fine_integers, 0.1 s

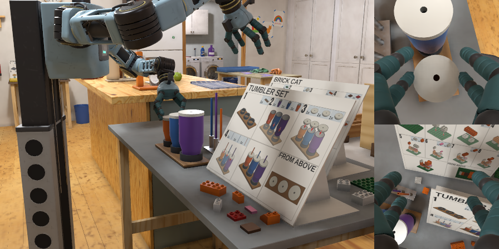R 584 -171 377, 49 35 -80, 58 -82 0, 84, tips 19 -50 131, 19 51 131, -19 50 131, -19 -50 131. L 344 39 135, 10 -64 -77, -99 -15 0, 55, tips 18 36 131, 19 -35 131, -19 -37 131, -19 37 131. Base. Camera 323 -1316 386, 6 98 -21, 100 -6 -1
58438,-17133,37729,-26786,-8485,-8903,8420,1905,-4985,13074,1857,5055,13120,-1857,5011,13117,-1857,-4958,13114,34404,3943,13476,19700,-16853,7150,5491,1848,3580,13143,1857,-3531,13105,-1857,-3672,13099,-1857,3694,13127,0,0,0

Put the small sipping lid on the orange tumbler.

58443,-17125,37728,-26792,-8490,-8902,8471,1900,-5013,13066,1857,5063,13113,-1857,5107,13102,-1857,-5059,13100,34415,3943,13453,19700,-16854,7151,7436,1848,4580,13143,1857,-4631,13105,-1857,-3472,13099,-1857,3394,13127,-6,-13,-2
